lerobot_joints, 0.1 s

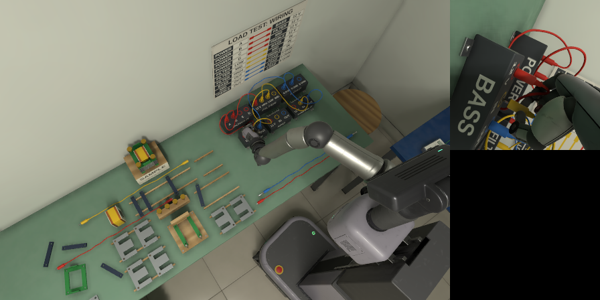R joints 104 -11 17 81 52 64 -99, 611 -110 68, 32 -82 -47, 94 34 5, 1, tips 14 28 90, 15 47 92, 6 38 53, -9 36 47. Torso joints 796. Base. Camera 224 442 1329, 28 -28 -92, -68 -73 1
{"j1.pos": 103.8, "j2.pos": -10.9, "j3.pos": 16.5, "j4.pos": 80.6, "j5.pos": 51.7, "j6.pos": 63.6, "j7.pos": -98.5, "grip.pos": 2, "thumb_x.pos": 14.2, "thumb_y.pos": 28.5, "thumb_z.pos": 89.9, "index_x.pos": 15.4, "index_y.pos": 47.0, "index_z.pos": 91.9, "middle_x.pos": 5.6, "middle_y.pos": 37.8, "middle_z.pos": 53.4, "ring_x.pos": -9.0, "ring_y.pos": 36.0, "ring_z.pos": 47.2, "t1.pos": 796.0, "forward.pos": 0.0, "left.pos": 0.0, "turn_left.pos": 0.0}

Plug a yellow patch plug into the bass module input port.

{"j1.pos": 103.5, "j2.pos": -10.9, "j3.pos": 16.5, "j4.pos": 80.4, "j5.pos": 51.7, "j6.pos": 63.6, "j7.pos": -98.6, "grip.pos": 0, "thumb_x.pos": 15.7, "thumb_y.pos": 39.0, "thumb_z.pos": 85.4, "index_x.pos": 18.0, "index_y.pos": 36.0, "index_z.pos": 85.9, "middle_x.pos": 5.6, "middle_y.pos": 37.8, "middle_z.pos": 52.4, "ring_x.pos": -8.5, "ring_y.pos": 35.6, "ring_z.pos": 47.6, "t1.pos": 795.7, "forward.pos": 0.0, "left.pos": 0.0, "turn_left.pos": 0.0}
